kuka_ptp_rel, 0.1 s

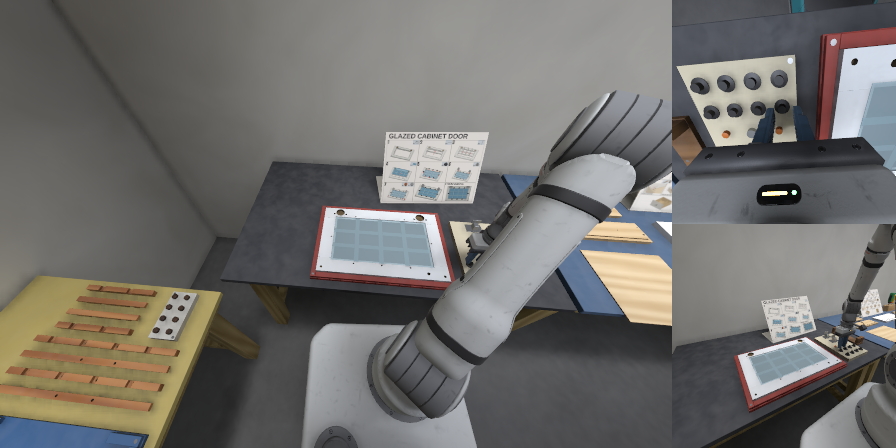R joints 42 35 117 0 29 -39, 404 -314 60, 0 0 -100, 6 100 0, 26. Torso joints 513. Base. Camera 0 152 738, 63 2 -78, 3 -100 0

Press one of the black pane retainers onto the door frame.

PTP_REL {A1 0.17, A2 0.67, A3 -0.08, A4 -0.05, A5 -0.57, A6 -0.16}
GRIP(22.8)
